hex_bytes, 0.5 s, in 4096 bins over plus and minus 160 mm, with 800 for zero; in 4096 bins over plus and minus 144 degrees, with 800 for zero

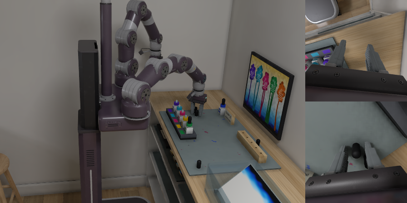R 298 867 1873, 3 100 7, -88 0 48, 41. L 39 694 2038, 0 100 0, 28 0 96, 46. Base. Camera 898, 2 40 92, 100 -4 0

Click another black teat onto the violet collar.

7F68077A8800800800FE880080080080080080081C800800800
